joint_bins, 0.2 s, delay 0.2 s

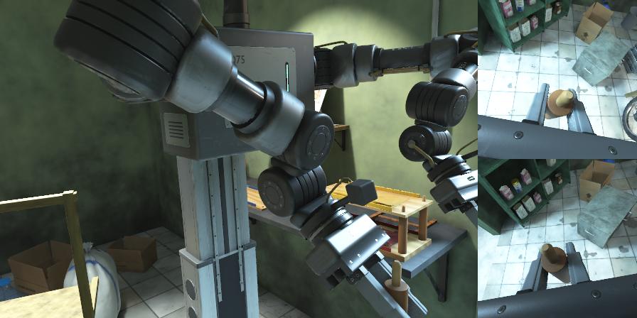R joints 95 24 -124 123 -51 -62 -13, 555 -150 1101, 75 13 -64, 18 -98 0, 25. L joints 93 25 -117 122 -61 -56 -7, 554 156 1100, 70 -10 -71, -13 -99 0, 25. Torso joints 929. Base. Camera 737 -507 1368, -80 57 -19, 59 81 -6

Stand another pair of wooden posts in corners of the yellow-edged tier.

128 129 128 127 131 129 125 1 128 129 128 127 130 129 125 0 128 128 128 142
